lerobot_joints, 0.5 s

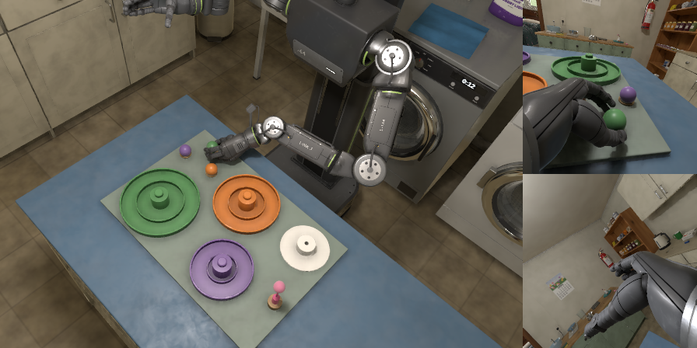R joints 125 52 -104 123 18 -81 171, 579 -190 470, 92 40 0, 39 -90 21, 81, tips 13 -10 103, 18 89 104, 3 90 105, -11 90 102, -24 88 86. L joints 46 28 -76 113 1 -52 119, 494 -75 32, 19 -76 -62, -98 -16 -9, 38, tips 13 -14 105, 20 -65 105, 5 -64 105, -8 -34 56, -18 -33 50. Torso joints 666. Base. Camera 1065 539 1076, -47 -34 -81, -68 73 8
{"right_j1.pos": 125.4, "right_j2.pos": 52.2, "right_j3.pos": -103.8, "right_j4.pos": 122.9, "right_j5.pos": 18.2, "right_j6.pos": -81.1, "right_j7.pos": 170.7, "right_grip.pos": 100, "right_thumb_x.pos": 12.5, "right_thumb_y.pos": -10.4, "right_thumb_z.pos": 103.3, "right_index_x.pos": 17.7, "right_index_y.pos": 89.0, "right_index_z.pos": 104.3, "right_middle_x.pos": 3.3, "right_middle_y.pos": 89.6, "right_middle_z.pos": 105.3, "right_ring_x.pos": -10.5, "right_ring_y.pos": 89.9, "right_ring_z.pos": 102.2, "right_little_x.pos": -23.7, "right_little_y.pos": 87.9, "right_little_z.pos": 85.8, "left_j1.pos": 45.6, "left_j2.pos": 28.3, "left_j3.pos": -75.8, "left_j4.pos": 112.7, "left_j5.pos": 0.5, "left_j6.pos": -52.2, "left_j7.pos": 118.6, "left_grip.pos": 47, "left_thumb_x.pos": 13.0, "left_thumb_y.pos": -13.8, "left_thumb_z.pos": 104.6, "left_index_x.pos": 19.6, "left_index_y.pos": -64.9, "left_index_z.pos": 105.4, "left_middle_x.pos": 5.5, "left_middle_y.pos": -64.2, "left_middle_z.pos": 105.3, "left_ring_x.pos": -8.5, "left_ring_y.pos": -33.7, "left_ring_z.pos": 55.7, "left_little_x.pos": -17.6, "left_little_y.pos": -33.0, "left_little_z.pos": 50.1, "t1.pos": 665.6, "forward.pos": 0.0, "left.pos": 0.0, "turn_left.pos": 0.0}

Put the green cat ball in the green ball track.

{"right_j1.pos": 125.3, "right_j2.pos": 52.2, "right_j3.pos": -103.8, "right_j4.pos": 122.9, "right_j5.pos": 18.2, "right_j6.pos": -81.0, "right_j7.pos": 170.7, "right_grip.pos": 100, "right_thumb_x.pos": 12.5, "right_thumb_y.pos": -10.3, "right_thumb_z.pos": 103.3, "right_index_x.pos": 17.8, "right_index_y.pos": 89.0, "right_index_z.pos": 104.3, "right_middle_x.pos": 3.3, "right_middle_y.pos": 89.6, "right_middle_z.pos": 105.3, "right_ring_x.pos": -10.6, "right_ring_y.pos": 89.9, "right_ring_z.pos": 102.2, "right_little_x.pos": -23.7, "right_little_y.pos": 87.8, "right_little_z.pos": 85.8, "left_j1.pos": 45.6, "left_j2.pos": 28.3, "left_j3.pos": -75.7, "left_j4.pos": 112.7, "left_j5.pos": 0.6, "left_j6.pos": -52.3, "left_j7.pos": 118.6, "left_grip.pos": 40, "left_thumb_x.pos": 13.1, "left_thumb_y.pos": -12.6, "left_thumb_z.pos": 104.7, "left_index_x.pos": 19.6, "left_index_y.pos": -55.0, "left_index_z.pos": 105.4, "left_middle_x.pos": 5.5, "left_middle_y.pos": -61.1, "left_middle_z.pos": 105.5, "left_ring_x.pos": -8.6, "left_ring_y.pos": -33.7, "left_ring_z.pos": 55.9, "left_little_x.pos": -17.3, "left_little_y.pos": -33.1, "left_little_z.pos": 50.2, "t1.pos": 665.5, "forward.pos": -0.1, "left.pos": 0.1, "turn_left.pos": 0.0}
